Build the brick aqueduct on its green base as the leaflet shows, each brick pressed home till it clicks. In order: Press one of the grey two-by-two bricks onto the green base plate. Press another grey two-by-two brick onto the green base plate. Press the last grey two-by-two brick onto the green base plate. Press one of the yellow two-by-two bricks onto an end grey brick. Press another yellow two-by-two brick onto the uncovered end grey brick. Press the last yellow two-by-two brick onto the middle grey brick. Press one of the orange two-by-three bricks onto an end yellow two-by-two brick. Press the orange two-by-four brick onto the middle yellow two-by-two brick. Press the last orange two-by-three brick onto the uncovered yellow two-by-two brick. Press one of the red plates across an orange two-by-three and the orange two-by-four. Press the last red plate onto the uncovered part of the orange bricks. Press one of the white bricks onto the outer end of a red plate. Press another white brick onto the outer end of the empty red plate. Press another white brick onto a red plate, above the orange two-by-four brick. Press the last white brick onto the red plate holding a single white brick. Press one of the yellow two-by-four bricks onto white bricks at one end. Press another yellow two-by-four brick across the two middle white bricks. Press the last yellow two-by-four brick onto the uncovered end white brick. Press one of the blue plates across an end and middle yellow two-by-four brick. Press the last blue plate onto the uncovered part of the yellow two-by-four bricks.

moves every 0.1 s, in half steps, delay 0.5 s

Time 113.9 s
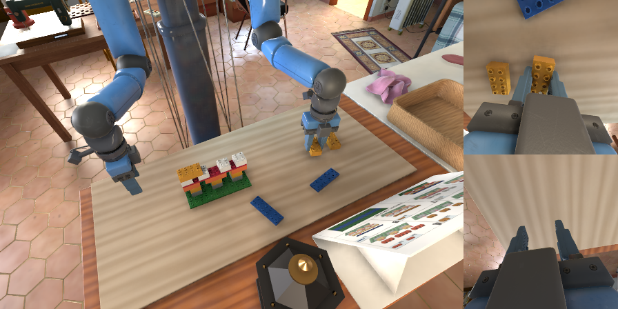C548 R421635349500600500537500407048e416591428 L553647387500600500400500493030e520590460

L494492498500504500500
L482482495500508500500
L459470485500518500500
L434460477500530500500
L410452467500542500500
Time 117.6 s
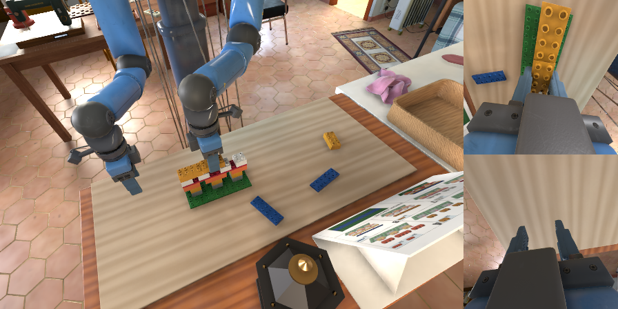C548 R421635349500600500537500407048e416591428 L475629359500600500463500593030e501580434

L502502502
hold
hold
L500504500
L500508500
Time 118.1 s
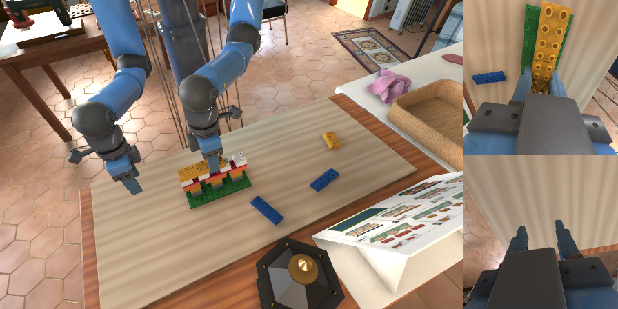C548 R422635349500600500537500407048e416591428 L475630359500600499463501593030e501580434

L500514500
L500518500
L500518500
hold
L500514500
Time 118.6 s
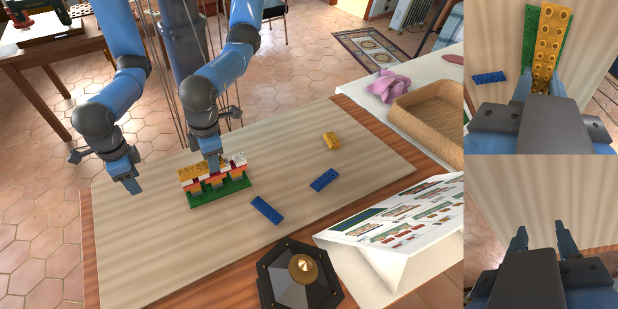C548 R421635349500600500537500407048e416591428 L475630359500600499463500593030e501581434

L500510500
L500506500
L500502500
hold
hold
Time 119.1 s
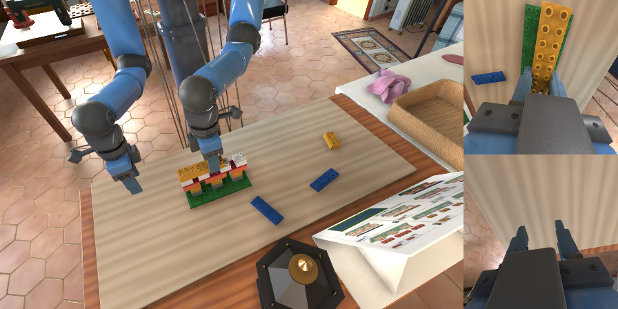C548 R422635350500600500537500407048e416591428 L475630359500600500463500593030e501580434

L500502500500500500518
hold
hold
hold
hold
hold
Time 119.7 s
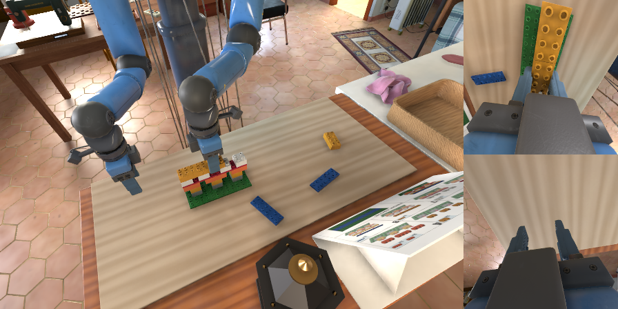C548 R421635349500600500537500407048e416591427 L475630359500600500463500593030e501580434

L500490502
L500476502
L504466502500498500500
L510460503500496500500
L529468510500488500500
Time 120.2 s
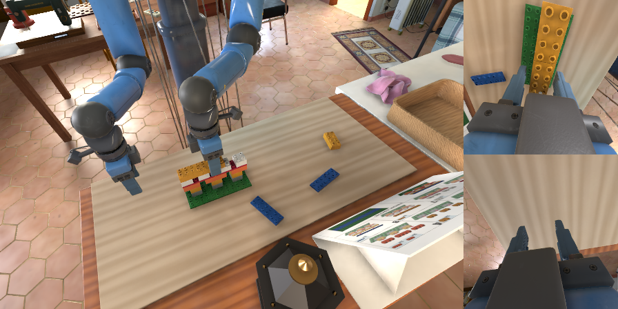C548 R421635349500600500537500407048e416591427 L475631359500600500463500593048e501580434

L556484522500478500500
L584496535502468500500
L607500542500458500500
L619504547500452500500
L623510550500450500500
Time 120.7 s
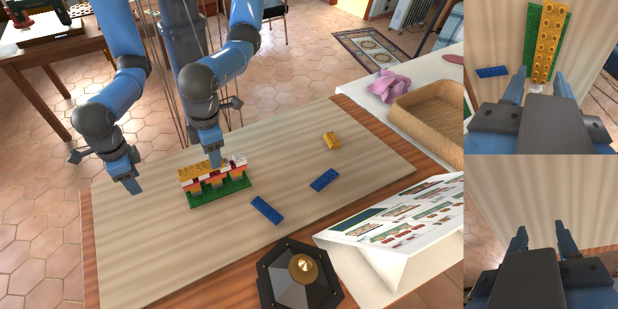C548 R421635349500600500537500407048e416591428 L477623359500600500461500592048e501580434

L623518550500450498500
L621526549502450498500
L623534548502450498500
L623540548500452498500
L625544548500452498500
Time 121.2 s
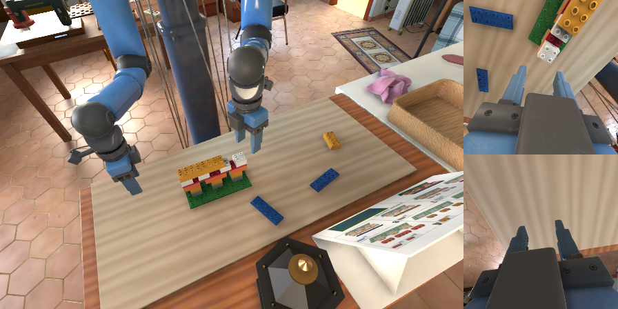C548 R422635349500600500537500407048e416591428 L504622370499600499430500571048e511586445

L625546550500450498500
L617546547500452498500
L607544542500456500500
L590540533500464498500
L566534523500474498500
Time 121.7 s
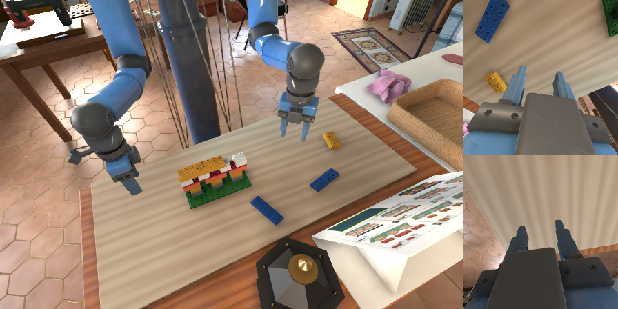C548 R421635349500600500537500407048e416591428 L537631383499600500405500532048e518589458

L545526516500484498500
L523518510500490498500
L510510505
hold
hold
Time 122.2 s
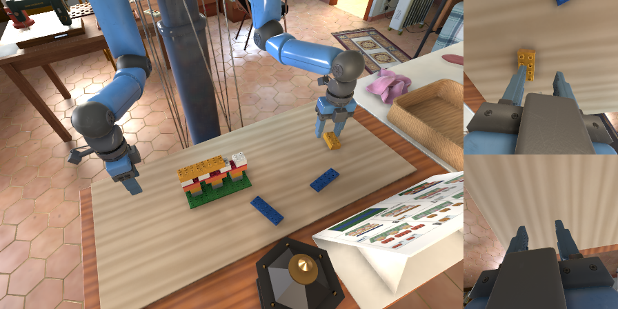C548 R422635349500600500537500407048e416591428 L565642395499600500400499492048e522590462

hold
L500506498
L502512498
L502520500
L500526500
L500524500
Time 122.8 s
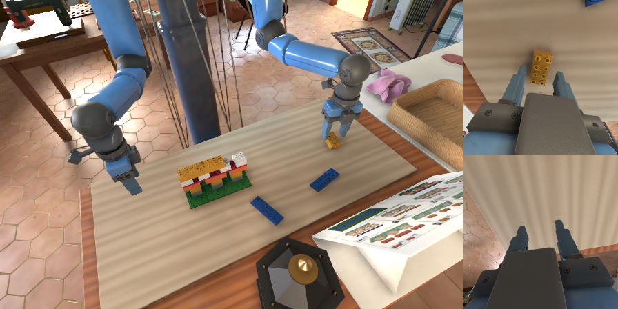C548 R421635349500600500537500407048e416591428 L570646396500600500401500486048e523590462

L500516500
L500508500
hold
hold
L500498500500500500460
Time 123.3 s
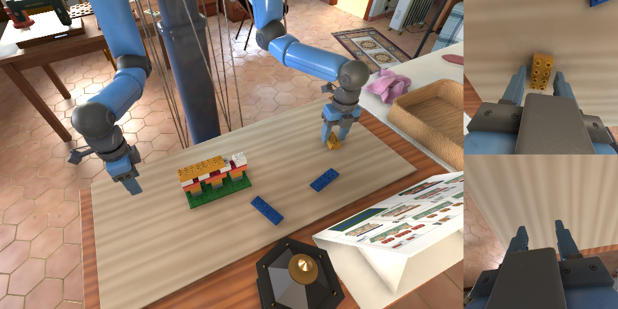C548 R422635349500600500537500407048e416591428 L570650396500600500401500486048e524590461

L500498500500500500460
L500500500500500500460
L500500500500500500460
L500500500500500500469
hold
L500498502
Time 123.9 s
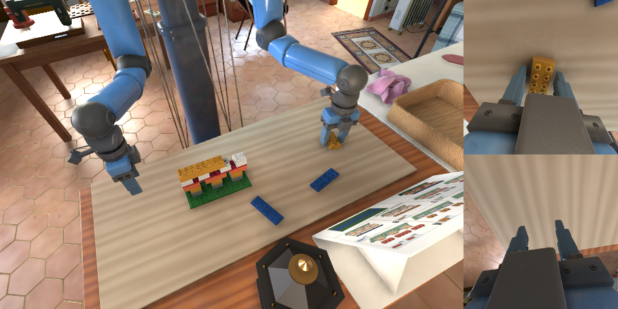C548 R421635349500600500537500407048e416591428 L570652396500600500401500486048e524589461

L500492502
L500484500
L500476500
L500470500
L500474500
L500480500
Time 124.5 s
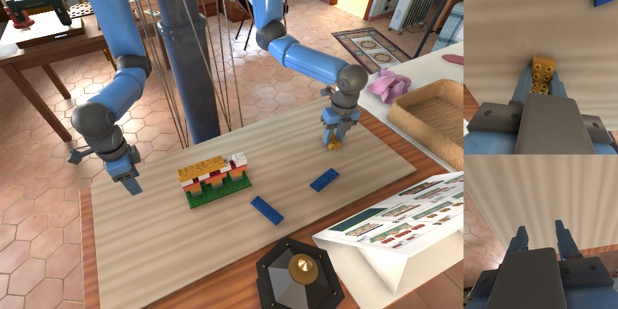C548 R421635349500600500537500407048e416591428 L570652396500600500401500486030e524589461

hold
hold
hold
L492494497500502500500
L483486493500508500500
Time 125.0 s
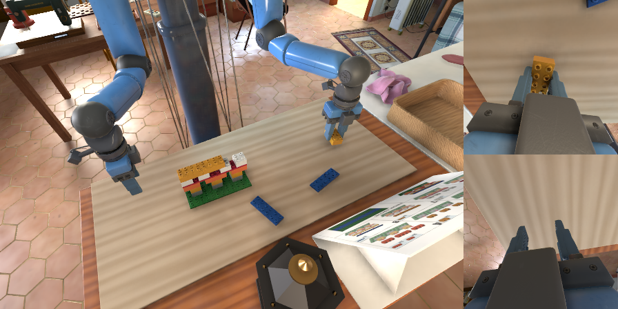C548 R421635349500600500537500407048e416591428 L570646396500600500401500486030e524590461

L457478485500520500500
L432472475500532500500
L406466465500546500500
L389462457500554502500
L381460453500556502500
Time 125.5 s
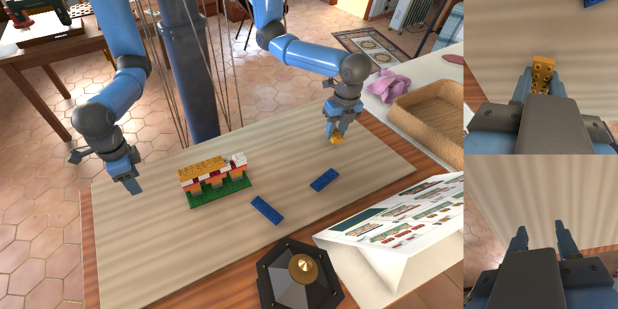C548 R422635349500600500537500407048e416591428 L570645396500600500401500486030e523590461

L381458451500558502500
L381460451500558502500
L379464453500558502500
L379472453500558502500
L381480455500556502500
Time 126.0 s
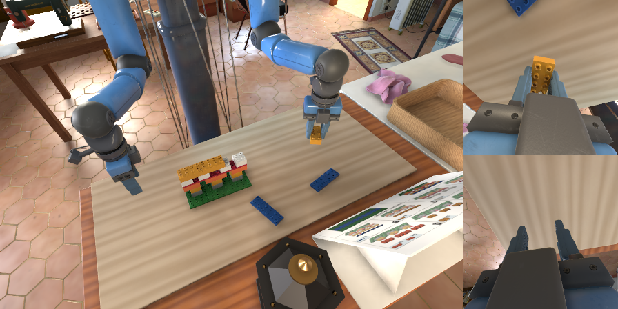C548 R422635349500600500537500407048e416591428 L553638389501600500401501516030e519590462

L391488457500552502500
L405498461500548502500
L424506468500536500500
L446508478500526500500
L469508488498516502500
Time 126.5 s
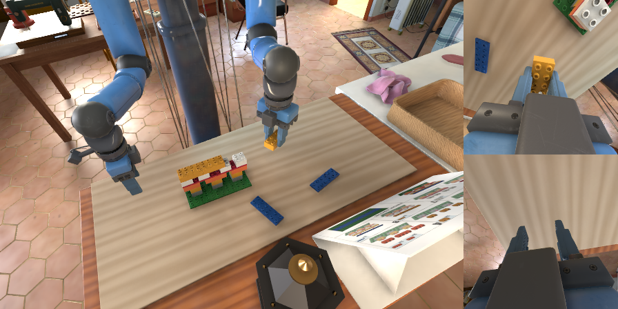C548 R422635349500600500537500407048e416591428 L516627375500600500428500569030e515588453

L486506495
L496502498500502500500
hold
L500500500
hold
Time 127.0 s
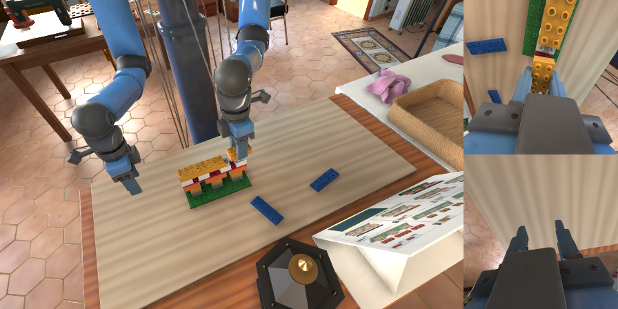C548 R421635349500600500537500407048e416591428 L494626366500600500458500591030e508585442

hold
hold
L498500500
L496502498
L496502498
L496502498
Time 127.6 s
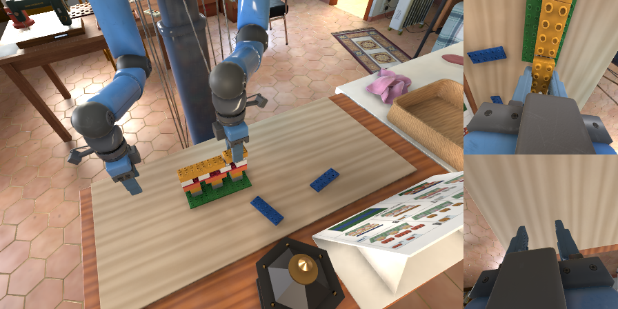C548 R421635349500600500537500407048e416591428 L491627365500600500463500593030e507585442

L498504500
L500504502
L500506502
L500506500
L500508500
L500514500
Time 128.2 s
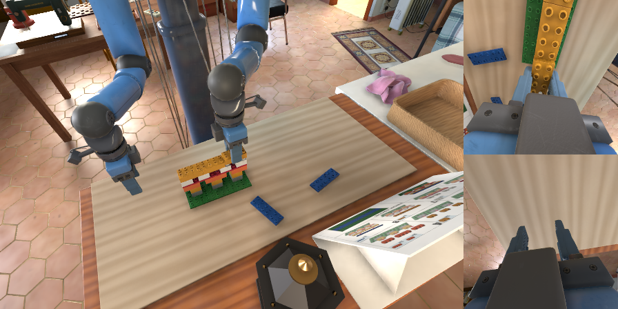C548 R421635349500600500537500407048e416591428 L490628364500600500463500593030e507584441

L500520500
L502522500
L502522500
hold
L500518500
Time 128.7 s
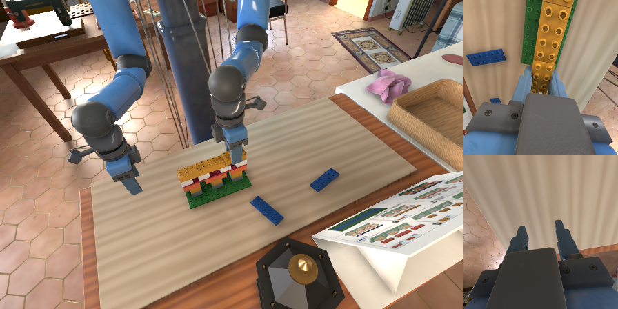C548 R422635349500600500537500407048e416591428 L490629365499600500463500593030e507584441

L500514500
L500510500
L500506500
hold
hold
L500508500
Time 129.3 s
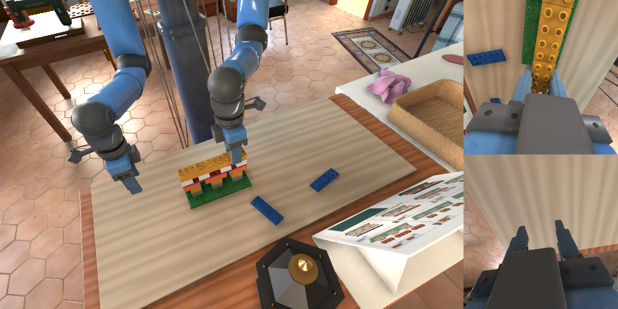C548 R421635350500600500537500407048e416591428 L490629365500600499463501593030e507584441

L500512500
L500518500
L500522500
L500528500
L500532500
L500530500
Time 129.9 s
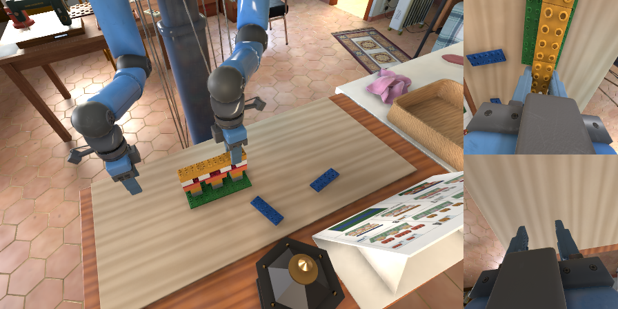C548 R421635349500600500537500407048e416591427 L490629365500600500463500593030e507585441

hold
L500524500
L500520500
L500516500
L500512500
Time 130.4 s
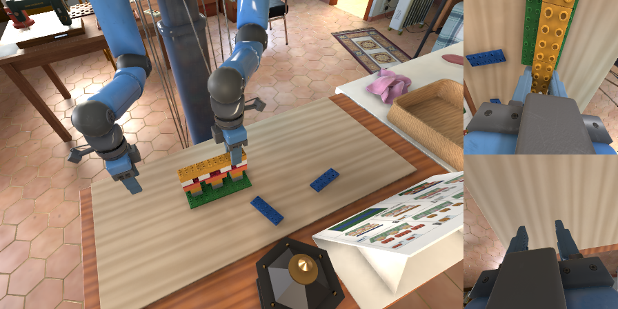C548 R421635350500600500537500407048e416591428 L490630365500600499463501593030e507584441

L500506500
L500502500
hold
hold
hold
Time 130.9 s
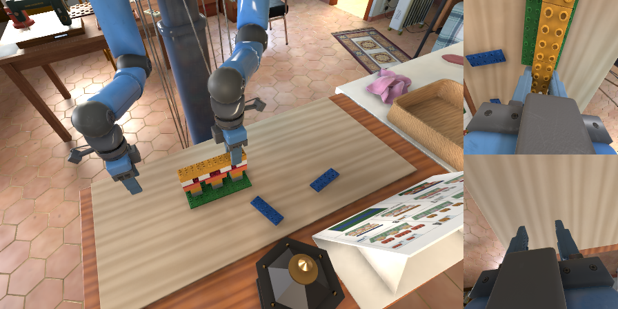C548 R421635350500600500537500407048e416591428 L490630364500600499463500593030e507585441

L500502502500500500518
hold
hold
hold
hold
hold
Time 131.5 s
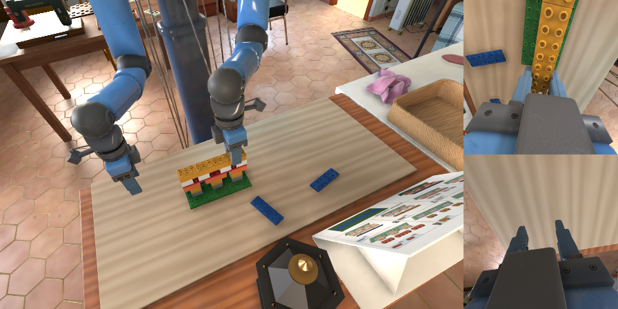C548 R421635349500600500537500407048e416591427 L490630364500600500463500593030e507585441

L500492500
L500480500
L504468498
L510458499
L528458498500496500500
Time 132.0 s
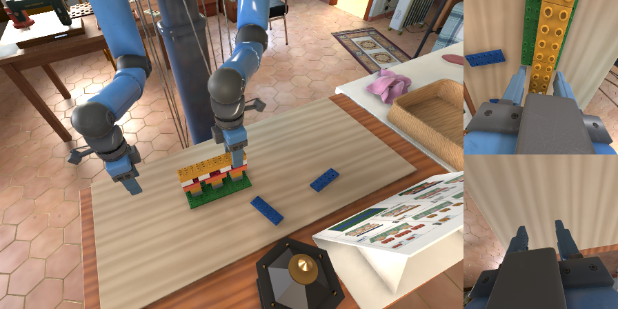C548 R421635349500600500537500407048e416591427 L490630365500600500463500593048e507585442

L554472496500492500500
L581494492502490500500
L603514492502488500500
L615528491500488500500
L617540491500486500500
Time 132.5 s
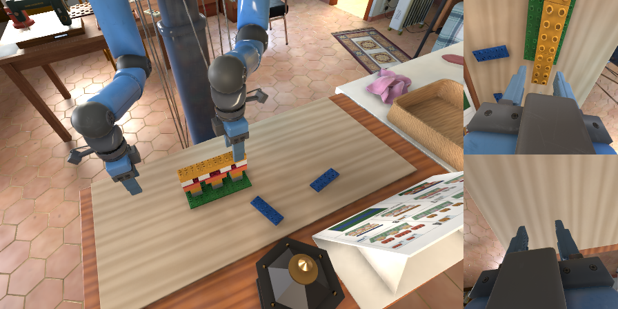C548 R421635349500600500537500407048e416591428 L491624364500600499463501593048e507584441

L617550491500486498500
L617554489500486498500
L613556491500486498500
L603556490498488498500
L585554493498490498500
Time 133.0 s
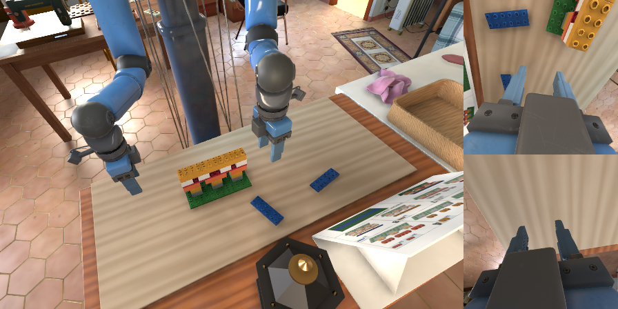C548 R422635349500600500537500407048e416591428 L517624362499600500453500588048e514584440

L563548495498492498500
L540538495
L520524498500498500500
L508512499
hold
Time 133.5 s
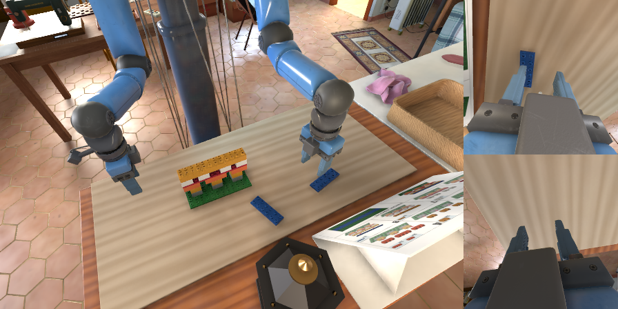C548 R422635349500600500537500407048e416591428 L547640360500600500442499582048e525582437

L500500500
hold
hold
L500506500
L500512500
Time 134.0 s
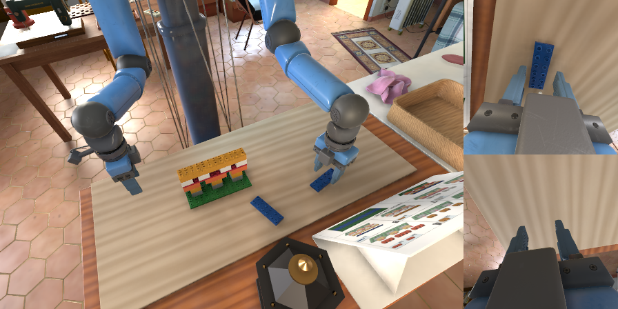C548 R421635349500600500537500407048e416591428 L555647359499600500439499580048e529580434

L502518500
L502522498
L500522500
L500516500
hold
hold
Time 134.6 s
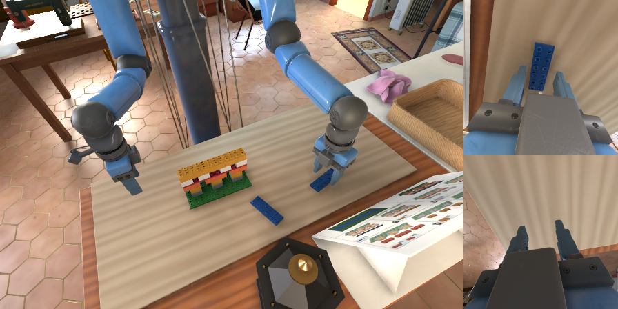C548 R421635349500600500537500407048e416591428 L555649359500600500440500580048e529580433

L500500500500500500460
L498500502500500500460
L500500500500500500460
L500500500
hold
L500498502500500500467
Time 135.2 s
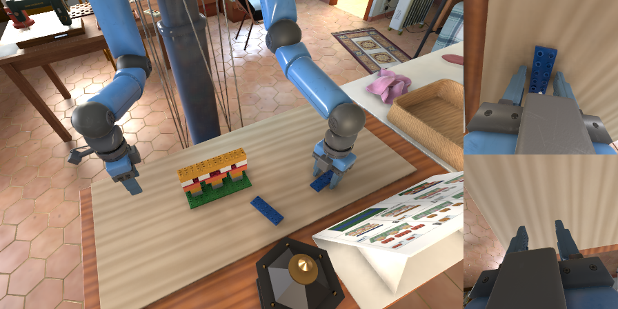C548 R421635349500600500537500407048e416591428 L556653359500600500439500580048e529579433

hold
L500492500
L500484500
L500474500
L500470500
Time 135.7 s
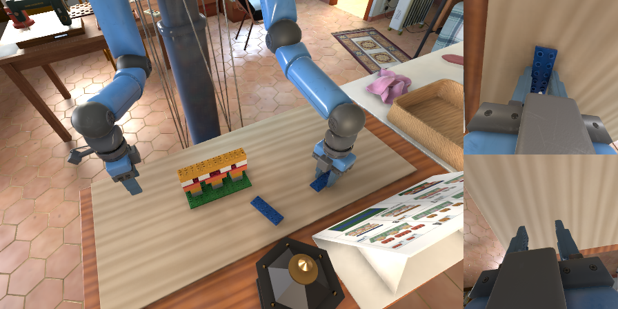C548 R422635349500600500537500407048e416591428 L556653359500600500440500580031e529579432

L500474500
L500482500
L500490500
hold
hold
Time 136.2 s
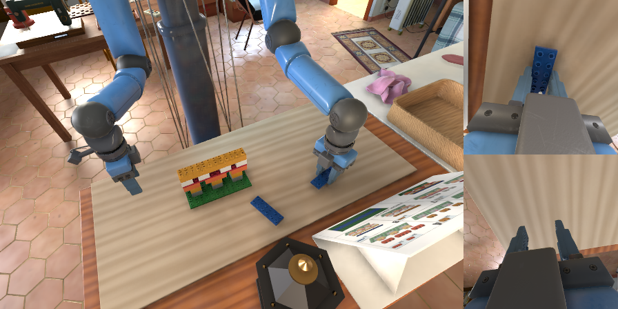C548 R422635349500600500537500407048e416591428 L556649359500600500440500580031e529580433

hold
L492488501
L482476501500502500500
L456462503500506500500
L427448506500508500500
L401436506500510500500
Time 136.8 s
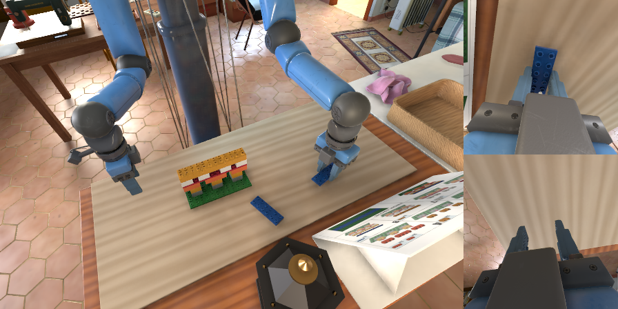C548 R422635349500600500537500407048e416591428 L556646359500600500440500580031e529580434

L383434507500512500500
L375438508500514500500
L375448508502514500500
L375462508502514500500
L377478507502514502500
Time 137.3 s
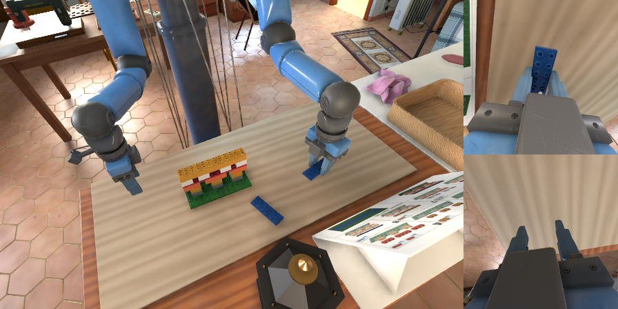C548 R422635349500600500537500407048e416591428 L546638359500600500443500582031e525582437

L385490507500512502500
L397498506500512500500
L421504504500510500500
L444508502500506502500
L468510502
